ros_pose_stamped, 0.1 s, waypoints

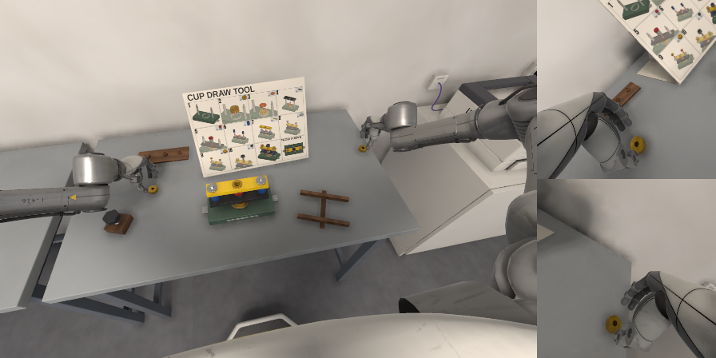R 715 -531 905, 0 0 -100, 97 -25 0, 44, tips 14 21 134, 26 81 136, 7 81 135, -11 44 71. L 671 298 905, 0 1 -100, -97 25 0, 44, tips 14 -21 134, 26 -81 135, 7 -80 135, -11 -44 72. Base. Camera 130 -15 1554, 59 -12 -80, -20 -98 0
right_pose: {position: {x: 0.7153, y: -0.5305, z: 0.9046}, orientation: {x: 0.791, y: 0.612, z: 0.000, w: 0.001}}
right_gripper: {position: 0.0437}
right_thumb: {thumb_x: 0.0137, thumb_y: 0.0208, thumb_z: 0.1339}
right_index: {index_x: 0.0258, index_y: 0.0806, index_z: 0.1356}
right_middle: {middle_x: 0.0068, middle_y: 0.0807, middle_z: 0.1354}
right_ring: {ring_x: -0.0106, ring_y: 0.0436, ring_z: 0.0714}
left_pose: {position: {x: 0.6709, y: 0.2984, z: 0.9048}, orientation: {x: -0.613, y: 0.790, z: 0.002, w: 0.003}}
left_gripper: {position: 0.0435}
left_thumb: {thumb_x: 0.0137, thumb_y: -0.0208, thumb_z: 0.1337}
left_index: {index_x: 0.0257, index_y: -0.0806, index_z: 0.1353}
left_middle: {middle_x: 0.0069, middle_y: -0.0804, middle_z: 0.1348}
left_ring: {ring_x: -0.0106, ring_y: -0.0438, ring_z: 0.0715}
base: {forward: 0.0000, left: 0.0000, turn_left: 0.000}

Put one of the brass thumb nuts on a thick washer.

right_pose: {position: {x: 0.7138, y: -0.5296, z: 0.8835}, orientation: {x: 0.791, y: 0.612, z: 0.000, w: 0.001}}
right_gripper: {position: 0.0435}
right_thumb: {thumb_x: 0.0134, thumb_y: 0.0213, thumb_z: 0.1340}
right_index: {index_x: 0.0261, index_y: 0.0808, index_z: 0.1349}
right_middle: {middle_x: 0.0068, middle_y: 0.0808, middle_z: 0.1354}
right_ring: {ring_x: -0.0106, ring_y: 0.0429, ring_z: 0.0709}
left_pose: {position: {x: 0.6716, y: 0.3020, z: 0.8841}, orientation: {x: -0.613, y: 0.790, z: 0.002, w: 0.003}}
left_gripper: {position: 0.0441}
left_thumb: {thumb_x: 0.0133, thumb_y: -0.0205, thumb_z: 0.1336}
left_index: {index_x: 0.0256, index_y: -0.0806, index_z: 0.1353}
left_ring: {ring_x: -0.0107, ring_y: -0.0438, ring_z: 0.0708}
base: {forward: -0.0002, left: 0.0007, turn_left: 0.000}
